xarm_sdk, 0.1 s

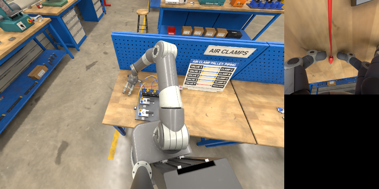R 668 130 5, 8 19 -98, -81 59 5, 26, tips 0 -26 157, 30 124 157, 0 24 160, -30 124 157. Base. Camera 6 143 894, 51 -10 -85, -19 -98 0
arm.set_servo_cartesian([668.4, 130.1, 4.6, 177.1, 11.6, -126.7])
arm.set_gripper_position(147)
arm.move_thumb(0.0, -25.6, 157.0)
arm.move_index(30.3, 124.3, 157.3)
arm.move_middle(0.0, 24.0, 160.2)
arm.move_ring(-30.3, 124.3, 156.5)
base.move(0.0, 0.0, 0.0)

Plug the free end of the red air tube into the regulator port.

arm.set_servo_cartesian([668.3, 130.5, 3.3, 177.0, 11.5, -126.6])
arm.set_gripper_position(122)
arm.move_thumb(0.0, -22.6, 158.0)
arm.move_index(30.3, 124.3, 157.7)
arm.move_middle(0.0, 20.0, 160.2)
arm.move_ring(-30.3, 124.4, 156.5)
